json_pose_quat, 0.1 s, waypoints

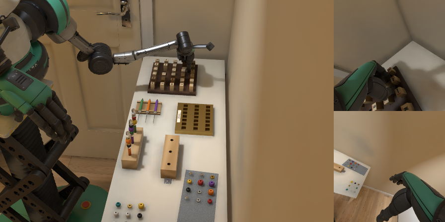R 368 -308 478, -1 0 -100, 100 0 -1, 96, tips 15 -12 123, 21 106 124, 4 106 125, -13 107 122, -28 104 102. L 440 587 31, 0 0 -100, 19 -98 0, 4, tips 15 -33 124, 16 -60 125, 6 -43 74, -10 -41 66, -22 -39 59. Base. Camera 795 -789 1036, -24 71 -66, 95 31 0
{"right": {"position": [0.368, -0.308, 0.478], "rotation": [0.003, -0.707, -0.707, 0.003], "gripper": 0.096, "thumb": [0.015, -0.012, 0.123], "index": [0.021, 0.106, 0.124], "middle": [0.004, 0.106, 0.125], "ring": [-0.013, 0.107, 0.122], "little": [-0.028, 0.104, 0.102]}, "left": {"position": [0.440, 0.587, 0.031], "rotation": [0.002, -0.995, -0.096, -0.002], "gripper": 0.004, "thumb": [0.015, -0.033, 0.124], "index": [0.016, -0.060, 0.125], "middle": [0.006, -0.043, 0.074], "ring": [-0.010, -0.041, 0.066], "little": [-0.022, -0.039, 0.059]}, "base": [0.000, 0.000, 0.000]}

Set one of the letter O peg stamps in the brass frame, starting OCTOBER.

{"right": {"position": [0.367, -0.308, 0.478], "rotation": [0.000, -0.707, -0.707, 0.000]}, "left": {"position": [0.439, 0.588, 0.031], "rotation": [0.005, -0.995, -0.102, 0.000], "gripper": 0.000, "thumb": [0.016, -0.046, 0.120], "index": [0.018, -0.048, 0.121], "middle": [0.006, -0.043, 0.072], "ring": [-0.010, -0.041, 0.063], "little": [-0.021, -0.040, 0.057]}, "base": [0.000, 0.001, 0.000]}
